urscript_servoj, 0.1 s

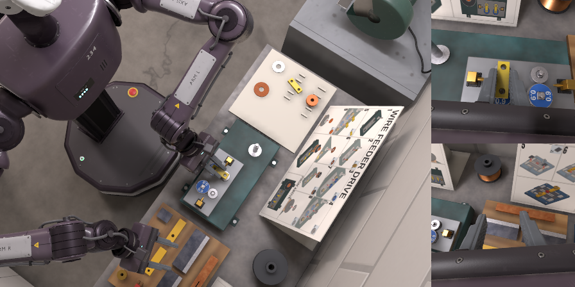R joints 60 77 -54 124 -57 -21 -71, 543 -251 218, 69 21 -70, 30 -95 0, 47. L joints 99 13 -115 110 -70 -44 7, 512 18 97, 70 0 -72, 0 -100 0, 17. Torso joints 724. Base. Camera 633 -167 1401, -13 18 -97, 82 57 0
servoj([1.0545, 1.3514, -0.9405, 2.1695, -0.9874, -0.3594, -1.2389]) # right
rq_move(147) # right
servoj([1.7195, 0.2251, -2.0048, 1.9167, -1.2292, -0.7668, 0.1271]) # left
rq_move(216) # left
set_torso([0.724])
set_base([0.000, 0.000, 0.0000])

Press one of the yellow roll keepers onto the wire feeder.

servoj([1.7102, 0.2227, -2.0127, 1.9128, -1.2206, -0.7778, 0.1248]) # left
rq_move(238) # left
set_base([0.000, 0.000, 0.0002])
